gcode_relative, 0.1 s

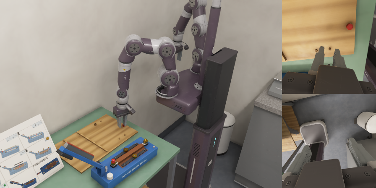R 304 -279 252, 0 0 -100, 0 -100 0, 94. L 234 362 80, -1 0 -100, -33 -95 0, 24. Base. Camera -689 1410 1127, 52 -68 -51, -78 -63 5

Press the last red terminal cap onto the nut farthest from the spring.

T1 G91 G1 X0.2 Y-0.4 Z-0.2
T2 G91 G1 X11.4 Y-18.0 Z-4.1
